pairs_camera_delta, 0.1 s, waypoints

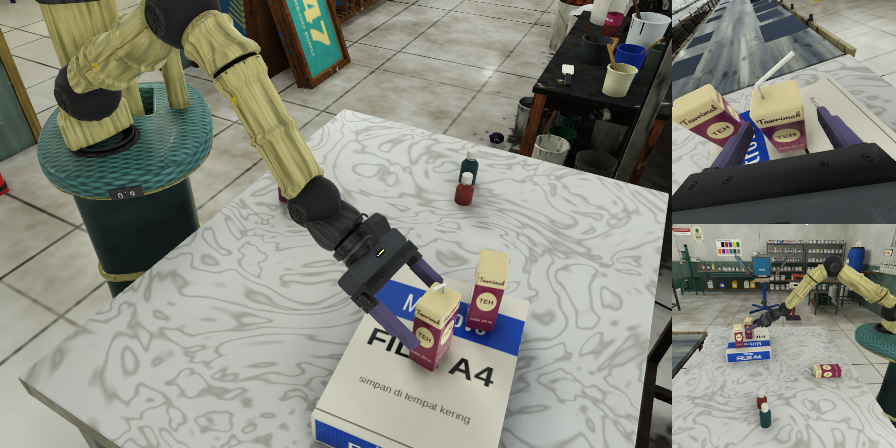R 126 126 704, 70 70 -12, -61 51 -61, 88. Camera 679, 0 -77 -63

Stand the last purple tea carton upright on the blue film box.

position x=-33 y=-41 z=+22 rotation rx=+3.7 ry=-3.7 rz=+3.3
